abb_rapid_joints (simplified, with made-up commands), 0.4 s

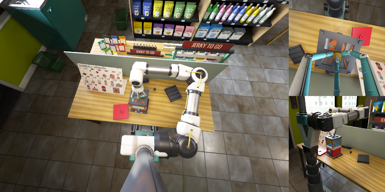R joints 100 19 -90 106 -82 90 -159, 386 55 279, 0 0 -100, 41 91 0, 27, tips 0 -19 199, 18 10 199, -17 10 199. Torso joints 367. Base. Camera 59 -3 1126, 36 1 -93, 3 -100 0
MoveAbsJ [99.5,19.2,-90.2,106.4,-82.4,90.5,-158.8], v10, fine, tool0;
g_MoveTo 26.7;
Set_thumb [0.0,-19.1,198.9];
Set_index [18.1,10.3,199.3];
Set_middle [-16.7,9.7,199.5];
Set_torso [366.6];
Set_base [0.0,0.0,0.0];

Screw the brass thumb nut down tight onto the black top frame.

MoveAbsJ [100.9,19.2,-91.6,106.6,-81.8,89.1,-126.9], v20, fine, tool0;
g_MoveTo 11.0;
Set_thumb [0.0,-15.2,197.5];
Set_index [11.7,6.7,196.9];
Set_middle [-11.0,5.9,197.0];
Set_torso [365.8];
Set_base [0.0,0.1,0.0];
